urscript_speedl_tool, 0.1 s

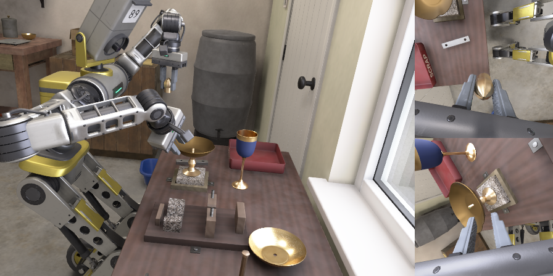R -47 391 910, 31 73 62, -33 69 -65, 26. L -111 288 1185, 0 100 1, -93 -1 37, 28. Base. Camera 550, 3 37 93, 100 -9 0

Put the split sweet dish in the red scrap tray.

speedl(in_tool([0.005, -0.002, 0.056, 0.00, 0.00, 0.00]), a=5) # right
rq_move(194) # right
speedl(in_tool([0.000, 0.000, 0.000, 0.00, 0.00, 0.00]), a=5) # left
rq_move(255) # left
set_base([0.000, 0.000, 0.00])
